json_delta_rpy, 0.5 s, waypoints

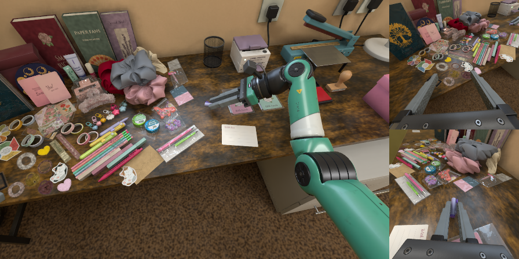R 567 -310 31, 56 60 -58, 73 -68 0, 15. L 580 268 95, 58 -58 -58, -70 -71 0, 80. Base. Camera 260 -39 466, 48 -31 -82, -54 -84 0

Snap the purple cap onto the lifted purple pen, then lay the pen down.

{"right": {"position": {"x": 37.4, "y": 69.1, "z": 32.3}, "rotation": {"roll": 0.1, "pitch": 0.0, "yaw": 0.1}, "grip": 0.00}, "left": {"position": {"x": 0.2, "y": 0.0, "z": 0.1}}, "base": {"forward": 0.0, "left": 0.2, "turn_left": 0.0}}
